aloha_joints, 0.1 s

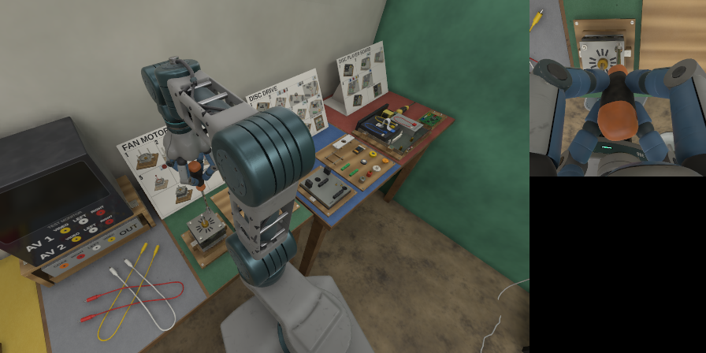R joints -23 6 -10 110 -2 79 137, 479 151 1089, 0 1 -100, -47 -88 0, 29, tips 0 -24 157, 23 0 156, 0 24 156, -22 0 157. Torso joints 592. Base. Camera 13 135 1562, 62 -24 -75, -37 -93 0
[-0.395, 0.096, -0.168, 1.927, -0.036, 1.382, 2.394, 0.18, 0.000, -0.024, 0.157, 0.023, 0.000, 0.156, 0.000, 0.024, 0.156, -0.022, 0.000, 0.157, 0.592, 0.000, 0.000, 0.000]

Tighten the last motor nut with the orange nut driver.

[-0.458, 0.183, -0.159, 1.918, -0.005, 1.387, 2.707, 0.08, 0.001, -0.018, 0.155, 0.007, 0.002, 0.148, 0.004, 0.007, 0.148, -0.015, 0.002, 0.154, 0.592, 0.000, 0.000, 0.000]
